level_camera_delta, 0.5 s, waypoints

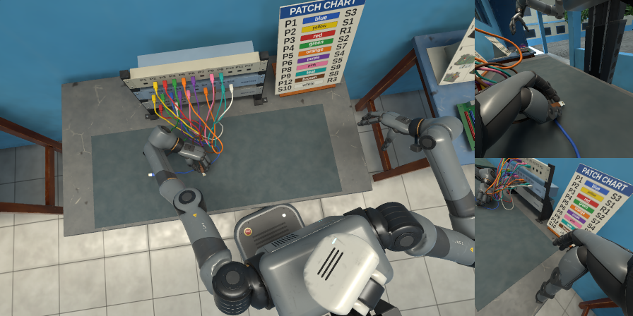R 482 972 298, -24 95 -18, -56 2 83, 96, tips 17 -13 122, 29 106 123, 6 107 125, -18 107 121. L -155 1177 208, 22 83 -51, -97 23 -5, 9, tips 18 -35 123, 25 -62 125, 6 -59 125, -13 -40 60. Base. Camera 1196, 0 98 21, 100 0 0

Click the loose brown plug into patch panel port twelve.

R500500501500500500500t500500500i500500500m500500500r500500500 L500448501497471501491t500487496i499507498m500507497r500499497 B500500500
